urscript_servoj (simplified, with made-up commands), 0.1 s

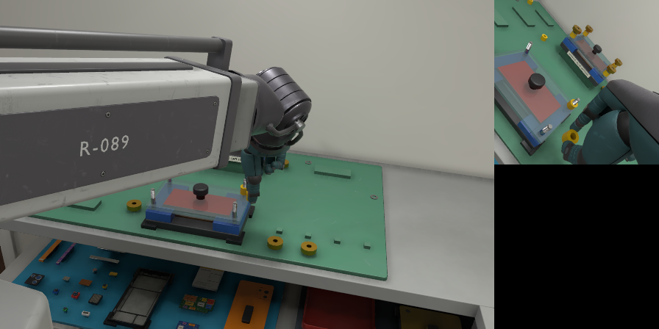R joints 41 79 27 29 -53 -54, 535 -310 110, 0 -1 -100, 100 1 0, 0, tips 15 33 122, 16 61 122, 7 33 73, -8 29 66, -17 31 59. Torso joints 710. Base. Camera -165 -246 536, 88 -7 -47, -5 -100 5
servoj([0.7124, 1.3729, 0.027, 0.5105, -0.9259, -0.9438])
rq_move(255)
set_thumb([0.015, 0.033, 0.122])
set_index([0.016, 0.061, 0.122])
set_middle([0.007, 0.033, 0.073])
set_ring([-0.008, 0.029, 0.066])
set_little([-0.017, 0.031, 0.059])
set_torso([0.710])
set_base([0.000, 0.000, 0.0000])

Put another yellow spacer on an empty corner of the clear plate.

servoj([0.6822, 1.3681, 0.019, 0.5045, -0.9043, -0.9097])
rq_move(254)
set_thumb([0.016, 0.040, 0.120])
set_index([0.017, 0.055, 0.121])
set_ring([-0.008, 0.029, 0.065])
set_little([-0.016, 0.031, 0.060])
set_base([0.000, 0.000, 0.0002])
